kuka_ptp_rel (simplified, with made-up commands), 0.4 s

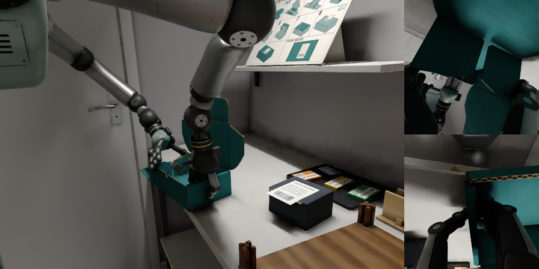R joints 77 18 -114 94 -59 -19 70, 467 -56 816, 9 3 -100, -6 100 3, 4, tips 0 -10 143, 23 12 145, 0 11 145, -23 11 145. L joints 59 57 -106 93 -14 25 -32, 468 151 848, 10 -81 -58, 93 29 -24, 126, tips 0 93 134, 23 -91 136, 0 -91 136, -23 -90 136. Torso joints 833. Base. Camera 113 -671 1186, 47 84 -26, 86 -50 -6

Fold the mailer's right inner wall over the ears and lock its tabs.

R: PTP_REL {A1 0.14, A2 -12.95, A3 -2.76, A4 -9.70, A5 -12.52, A6 1.51, A7 8.44}
R: GRIP(0.0)
R: SET_thumb({thumb_x 0.0, thumb_y 1.8, thumb_z -0.6})
R: SET_ring({ring_x 0.0, ring_y -1.0, ring_z 0.2})
L: PTP_REL {A1 0.03, A2 0.02, A3 0.01, A4 0.06, A5 -0.03, A6 -0.04, A7 0.02}
